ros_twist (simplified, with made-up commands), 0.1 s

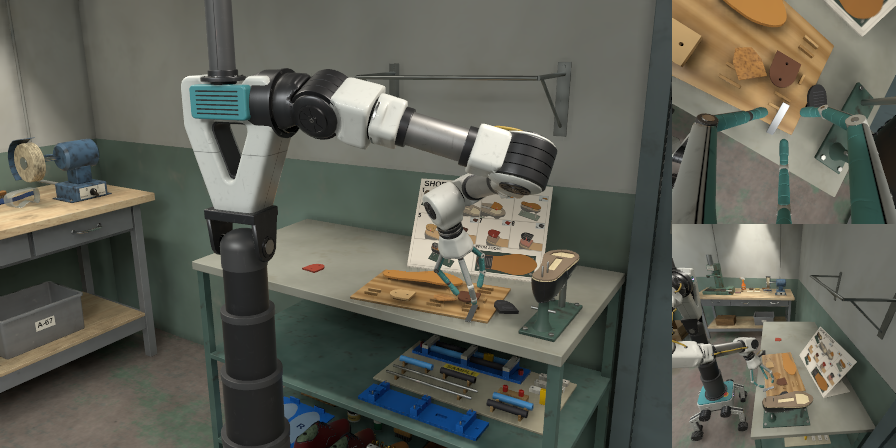R 446 -386 876, 41 -13 -90, -2 -99 14, 57, tips 0 -35 200, 30 17 200, -31 18 199. Base. Camera -1046 -797 1501, 85 45 -27, 46 -88 -3

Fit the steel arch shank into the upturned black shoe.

twist: {linear: {x: -0.015, y: -0.006, z: -0.001}, angular: {x: 0.00, y: 0.00, z: 0.00}}
gripper: {position: 0.057}
thumb: {thumb_x: 0.000, thumb_y: 0.000, thumb_z: 0.000}
index: {index_x: 0.000, index_y: 0.000, index_z: 0.000}
middle: {middle_x: 0.000, middle_y: 0.000, middle_z: 0.000}
cmd_vel: {linear: {x: 0.000, y: 0.000}, angular: {z: 0.00}}
